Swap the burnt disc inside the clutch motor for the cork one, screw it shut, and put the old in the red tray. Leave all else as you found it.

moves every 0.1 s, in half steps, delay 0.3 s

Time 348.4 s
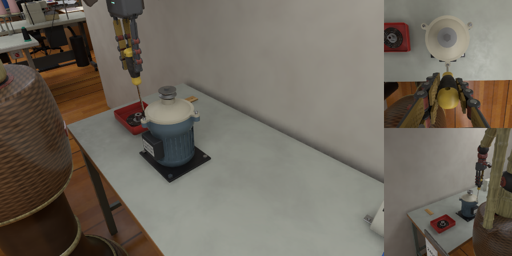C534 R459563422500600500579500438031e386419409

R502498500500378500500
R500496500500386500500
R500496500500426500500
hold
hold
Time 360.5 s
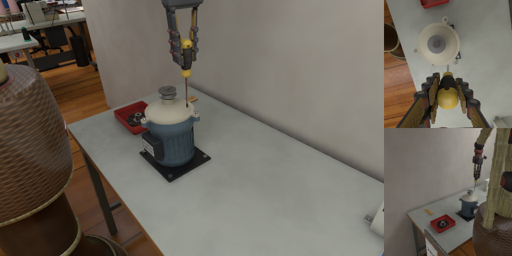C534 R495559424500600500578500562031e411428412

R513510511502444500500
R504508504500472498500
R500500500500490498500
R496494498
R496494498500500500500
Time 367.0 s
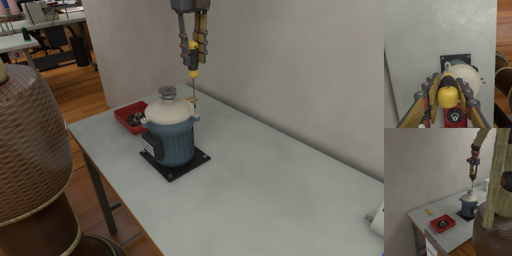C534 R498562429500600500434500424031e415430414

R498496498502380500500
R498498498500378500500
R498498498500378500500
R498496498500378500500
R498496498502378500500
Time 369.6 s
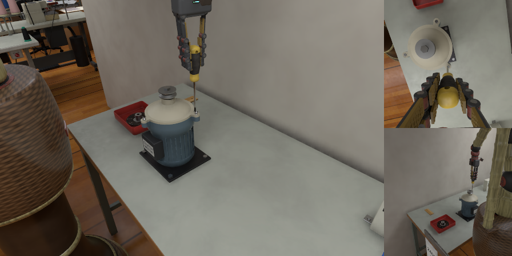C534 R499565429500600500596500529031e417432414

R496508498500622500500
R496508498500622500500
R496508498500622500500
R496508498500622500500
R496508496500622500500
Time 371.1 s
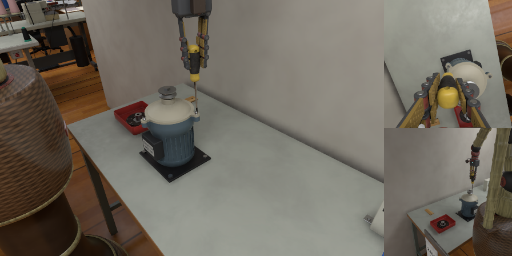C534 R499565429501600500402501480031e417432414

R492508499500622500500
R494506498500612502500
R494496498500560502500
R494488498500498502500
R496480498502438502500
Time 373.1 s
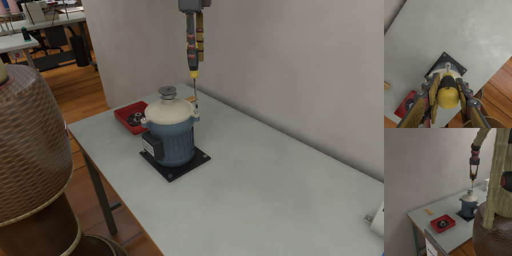C534 R499563429500600500493500400031e415431414

R498496500500380500500
R496496500500380500500
R496496500502378500500
R496496500502378500500
R498496498500378500500
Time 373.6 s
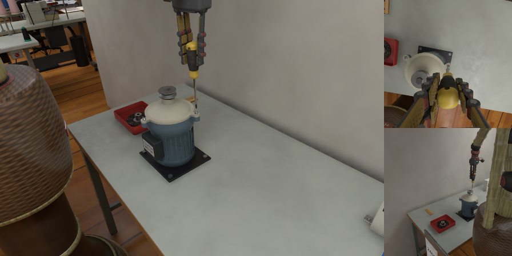C534 R499563429500600500590500456031e415431414

R498496498500386500500
R496496500500426500500
hold
hold
R498496498500500500500
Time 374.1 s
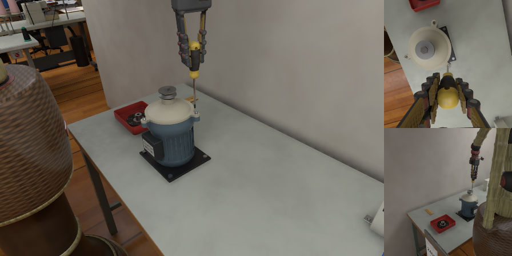C534 R498563429500600500584500554031e415431414

hold
hold
R502496498
R504496496
hold
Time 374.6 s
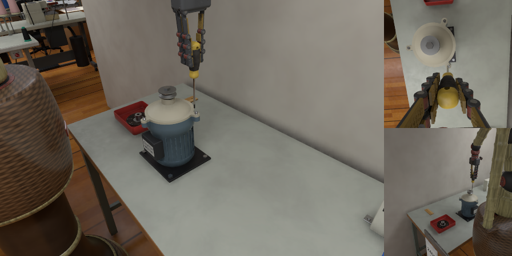C534 R498563429500600500581500559031e415431414

hold
hold
R496512498500514498500
R496526498500534498500
R496524498500568500500
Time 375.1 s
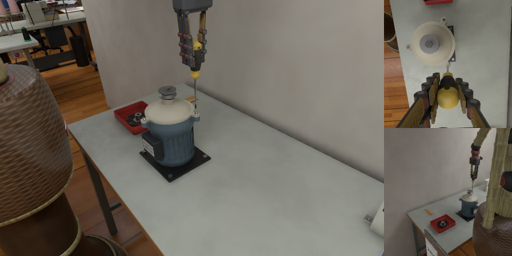C534 R499563429500600500581500559031e415431414

R498506500500600500500
R496502500500618500500
R494502500500622500500
R496502500502622500500
R496502500502622500500
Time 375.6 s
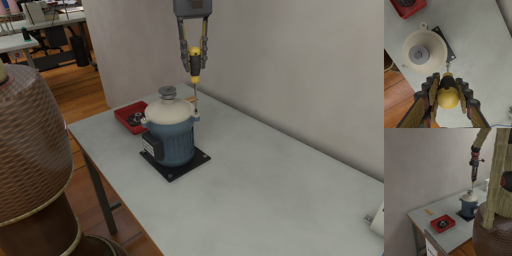C534 R499566428500600499600500497031e417433414

R496502500500622500500
R496502500500622500500
R496502500500622498500
R496502500500622498500
R496502500500620498500
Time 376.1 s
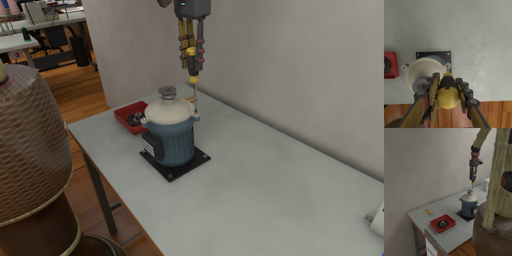C534 R499566429500600499544500410031e417433414

R496502500500620500500
R498502500500622500500
R498502500500622498500
R496502500500622498500
R496502500500622498500
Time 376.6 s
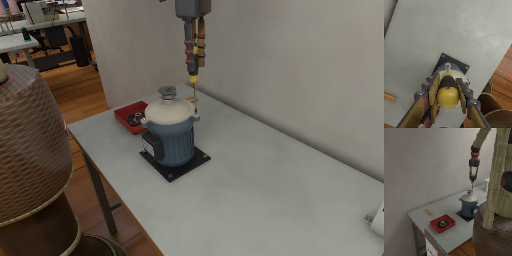C534 R499566429500600500443499418031e417433414

R498502500500622498500
R498502500500622500500
R500502500500622500500
R498502500500622500500
R498502500500622498500
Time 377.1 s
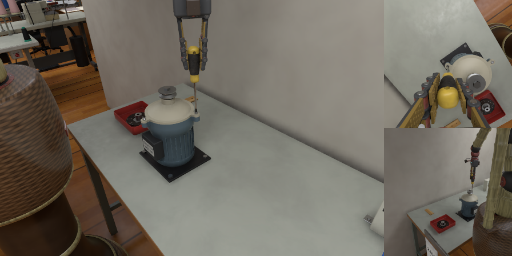C534 R499566429500600500401500512031e417433415

R498500500500612498500
R498490500500560500500
R498480500500496500500
R496476500500436500500
R494480500502400500500
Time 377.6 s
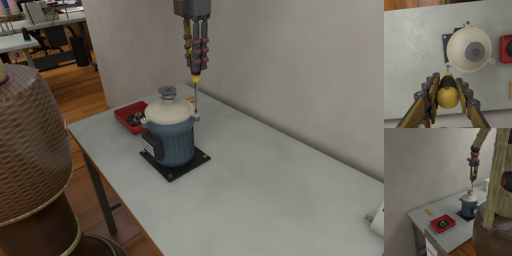C534 R499566429500600500449500586031e417433415

R494488500502384500500
R496492500500380500500
R496496498500378500500
R496496498500378500500
R496496498502380500500
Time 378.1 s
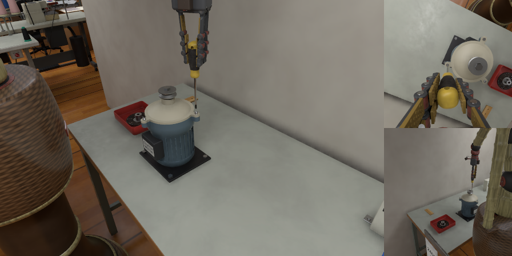C534 R499563429500600500402500522031e415431414

R496496498500380500500
R496496496500378500500
R496496496500378500500
R498496498502378500500
R498496498500380500500
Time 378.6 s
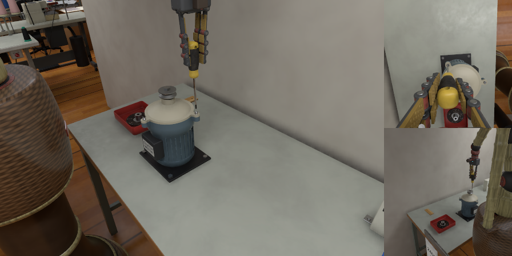C534 R498563429500600500434500424031e415431414

R498496496500380500500
R498496496500378500500
R500496496500378500500
R500496498500378500500
R500496498502378500500
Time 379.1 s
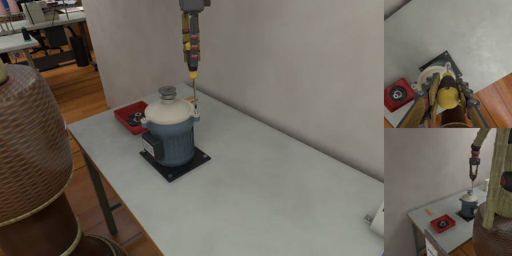C534 R498563429500600500535500406031e415431414

R500496500502378500500
R500496498500380500500
R500498500500380498500
R500498500500378500500
R498496500500386500500
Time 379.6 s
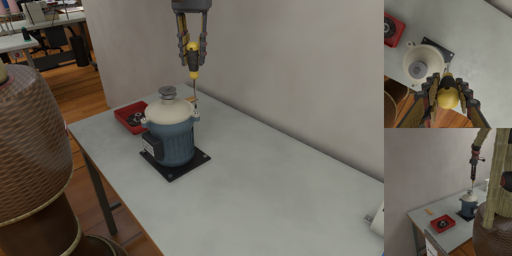C534 R499563428500600500599500487031e415431414

R500496500500426500500
R498496500502470500500
hold
hold
R496512500500514500500
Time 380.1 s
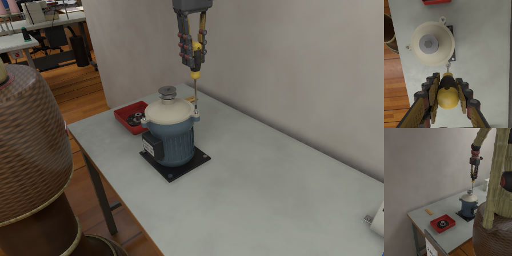C534 R499563428500600500581500558031e415431414

R496526500500534500500
R496524500498570500500
R496506500498600500500
R494506500500618498500
R492504501502622498500
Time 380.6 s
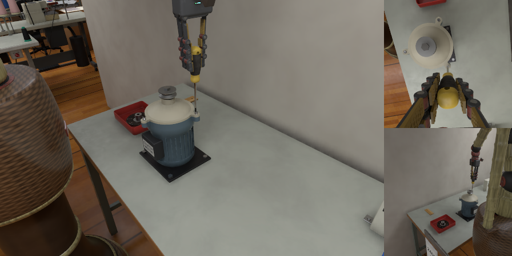C534 R499566429500600500589500545031e417433414

R494504500502622500500
R496504500502622500500
R496504500502622502500
R496504500502622500500
R496504502502622500500
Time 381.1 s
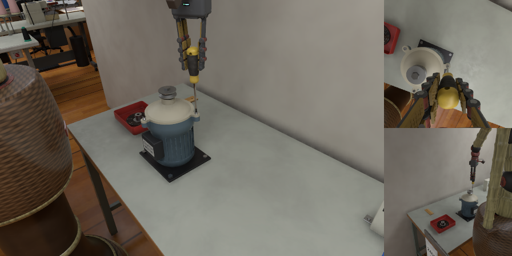C534 R499566429501600499584499446031e417432414

R494502502500624500500
R496502502500624500500
R496502500502622498500
R496502500502622498500
R496502500502622498500
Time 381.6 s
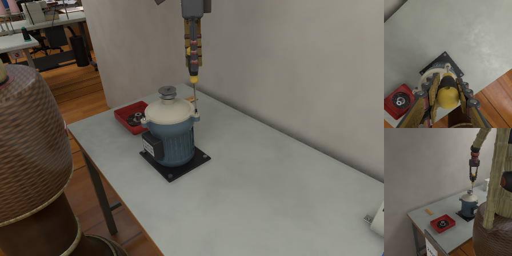C534 R499566429500600499482499402031e417433415

R498502502502622500500
R498502502502622500500
R498502500500622498500
R496502500500622498500
R498502500500622498500
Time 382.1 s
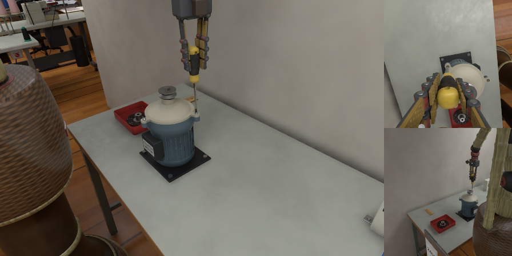C534 R499566429499600500405499469031e418433415

R498502498500622498500
R498502498500622500500
R498500498500612500500
R498490500500560500500
R496480500500498500500
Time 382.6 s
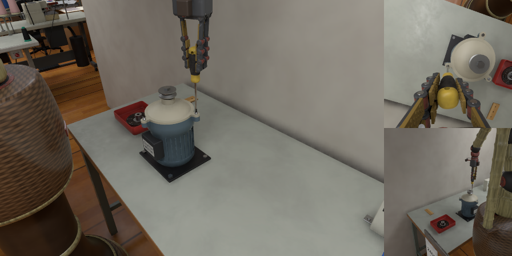C534 R499567429500600500428500569031e417433414

R496476500500438500500
R494478500500400500500
R494488500500382500500
R496492500502380500500
R496496500502380500500
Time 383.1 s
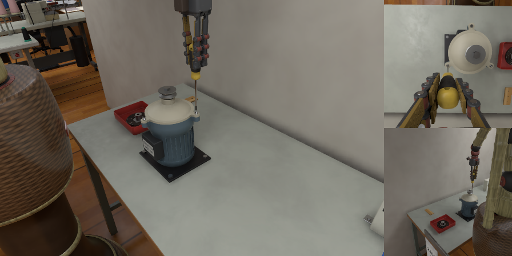C534 R499563429500600500420500560031e416432414

R498496498502378500500
R496496498500378500500
R496496498500378500500
R496496498500380500500
R496496496500380500500
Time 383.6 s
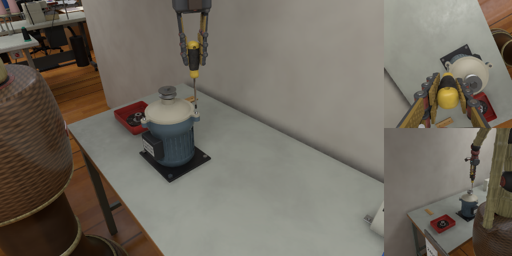C534 R499563429500600500409500459031e415431414

R498496496502378500500
R498496498502378500500
R498496498500378500500
R498496498500378498500
R500498498500378500500
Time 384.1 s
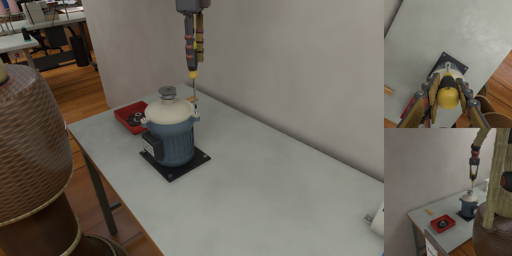C534 R498563429500600500493500400031e415431414

R500496498500380500500
R500496498500380500500
R500496498502378500500
R498498498502378500500
R500496498500378500500
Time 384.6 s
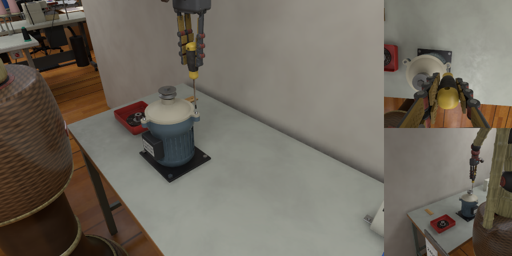C534 R499563429500600500584500446031e415431414

R500496500500378498500
R500496502500386500500
R498496500500426500500
hold
hold
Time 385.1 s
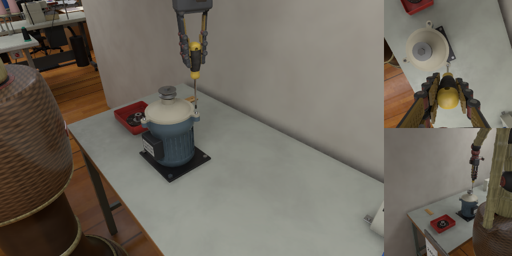C534 R499563429500600500588500548031e415431414

hold
R496512500500514500500
R496526500500534500500
R496524500500570500500
R496508498500600500500
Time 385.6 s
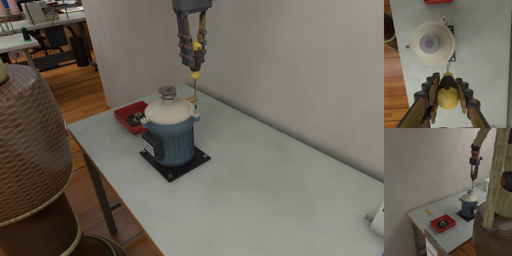C534 R499564429500600500583500556031e416432414

R494500498500616500500
R494500498500620498500
R494500500500622500500
R496500500500622500500
R496500500500622500500
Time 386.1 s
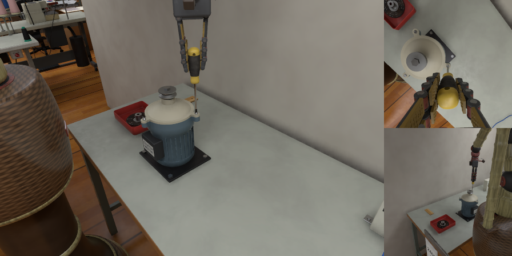C534 R499567429500600500597500476031e417433414

R496500500502622500500
R496500500502622500500
R496500500502622500500
R496500500500622500500
R496500502500622500500
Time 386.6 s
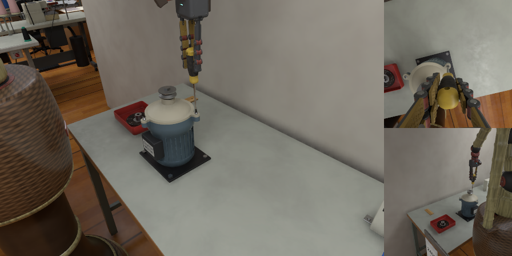C534 R499567429500600500524500403031e417433414

R496500502500622500500
R496500500500620500500
R496500500500620500500
R496500500500622500500
R498500500500622500500
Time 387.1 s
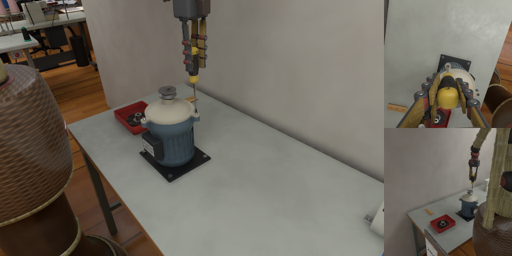C534 R499567429500600499426500433031e417433415

R498500500500622500500
R498500500500622500500
R498500500500622500500
R498500500500622500500
R498500500500610500500
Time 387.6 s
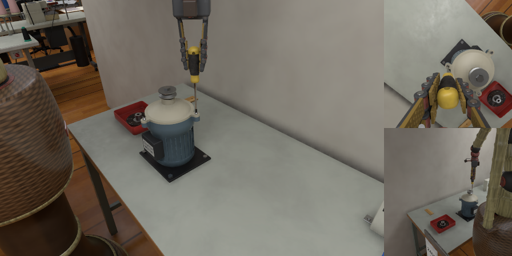C534 R499567429500600500406500533031e417433415

R498490500500558500500
R496480500500496500500
R496474500502438500500
R494478500502400500500
R494488500500382500500
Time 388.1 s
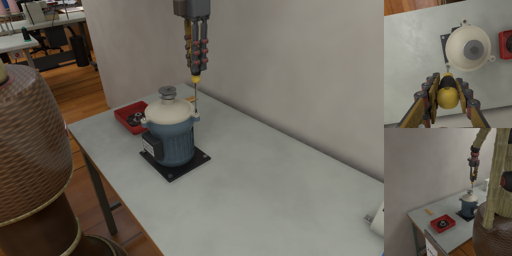C534 R499566429500600500445500583031e417432414

R496494500500380500500
R496496500500380500500
R498496498502378500500
R496496498502378500500
R496496496500378500500
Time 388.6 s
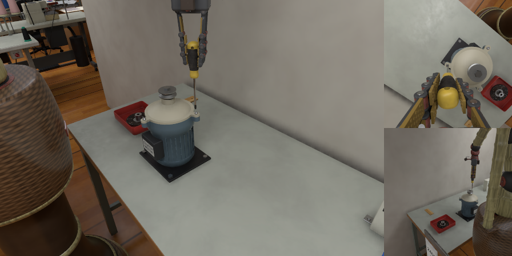C534 R498563430500600500400500501031e415431414

R496496496500378500500
R496496498500380500500
R498496498500380500500
R498496498500378500500
R498496496502378500500
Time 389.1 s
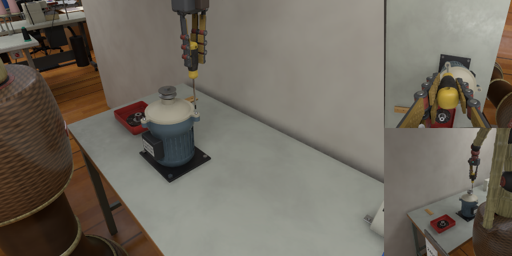C534 R498563429500600500452500412031e415431414

R498496496502378500500
R500496496500378500500
R500496498500378500500
R500498500500380500500
R500498500500380500500
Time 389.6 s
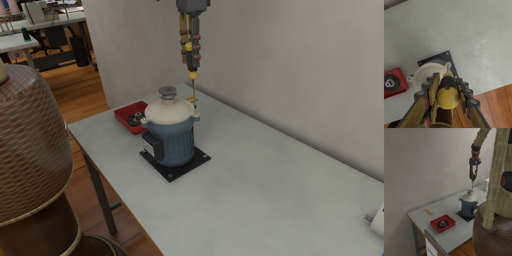C534 R498563428500600500555500416031e415431414

R500496500500378498500
R500494500502378500500
R498496500502378500500
R500496500500386500500
R498498498500426498500
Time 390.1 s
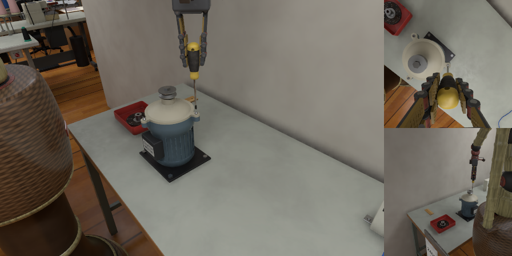C534 R499563429500600500600500508031e415431414

R498496500
R496496500500496500500
hold
hold
R498514498500514500500
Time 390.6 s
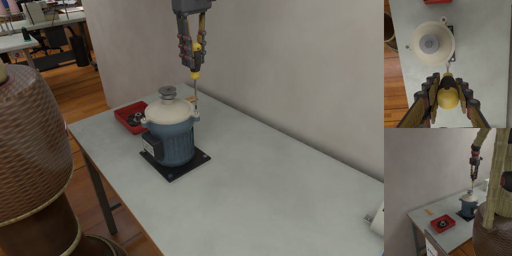C534 R499563429500600500581500559031e415431414

R496526498500534500500
R496522500500566500500
R496506500500594500500
R496500500500610500500
R496500498500612498500
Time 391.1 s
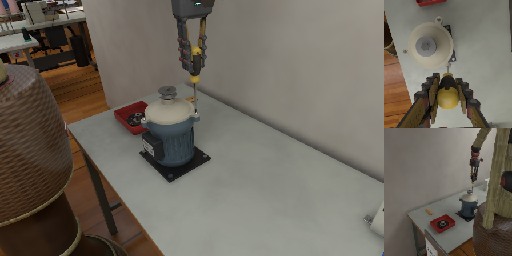C534 R499567429500600500593500538031e417433414

R496500500500612500500
R496500500500614500500
R496500500500614500500
R496500498502612500500
R496500498502612498500
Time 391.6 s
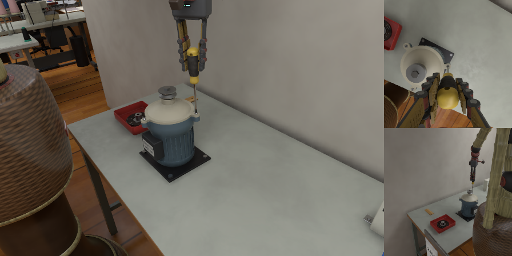C534 R499567429500600499583500444031e417433415

R496500500500614498500
R496500500500614500500
R496500500500606500500
R496500500500568500500
R496500500500528500500
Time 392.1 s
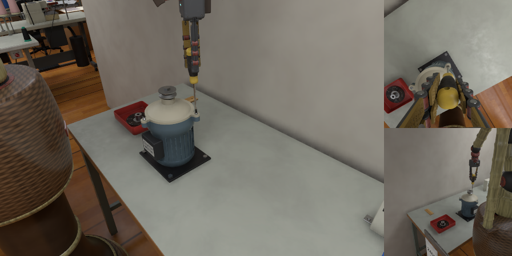C534 R499567429500600500497500400031e417433414

hold
R496500498
R496500498502504500500
R496502498500532500500
R498502500500562500500
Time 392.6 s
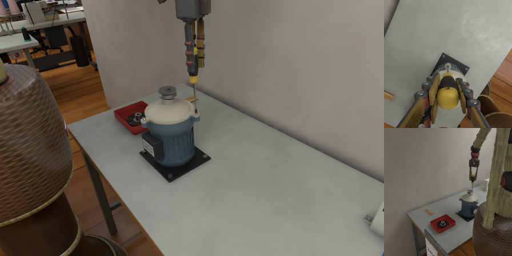C534 R499567429500600500466500406031e417433414

R498502500500578500500
R498502500500578500500
R496502500500550500500
R496502500500520500500
hold
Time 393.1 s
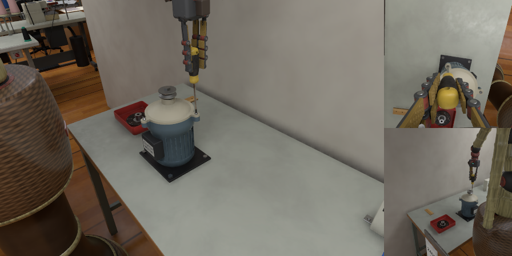C534 R499567429500600500425500433031e417433414

hold
R496502498500532500500
R498502498500564500500
R498502500500582500500
R498502500500578500500
